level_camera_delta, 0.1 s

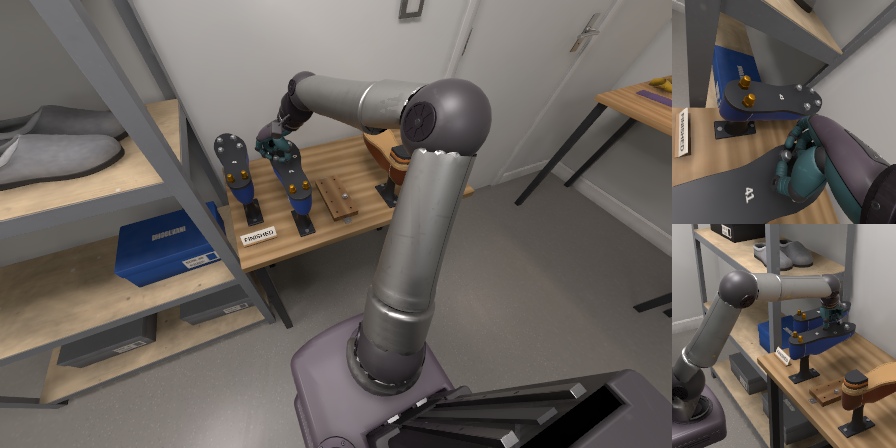R -171 460 581, 2 100 0, -93 2 36, 11, tips 17 28 106, 17 66 107, 6 43 74, -10 40 66, -21 39 60. Base. Camera 626, 0 79 61, 100 0 0

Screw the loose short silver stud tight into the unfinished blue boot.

R500500501500469502494t500504500i500496501m500500500r500500500l500500499 B500500500
